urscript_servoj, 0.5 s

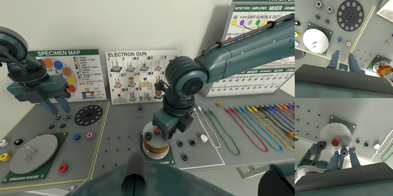R joints 123 32 -108 135 111 -72 61, 277 -93 152, 0 0 -100, 55 -84 0, 31. L joints 100 65 -83 120 -78 102 -115, 374 270 190, 0 0 -100, 16 -99 0, 29. Torso joints 380. Base. Camera 112 -7 464, 73 -6 -68, -9 -100 0
servoj([2.1487, 0.5663, -1.8935, 2.3531, 1.9346, -1.2526, 1.0650]) # right
rq_move(184) # right
servoj([1.7394, 1.1400, -1.4419, 2.0911, -1.3623, 1.7795, -2.0060]) # left
rq_move(187) # left
set_torso([0.380])
set_base([0.000, 0.000, 0.0000])

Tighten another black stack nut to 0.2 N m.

servoj([2.1676, 0.5599, -1.9102, 2.3537, 1.9428, -1.2360, 1.2745]) # right
rq_move(255) # right
servoj([1.7392, 1.1410, -1.4418, 2.0917, -1.3622, 1.7794, -2.0063]) # left
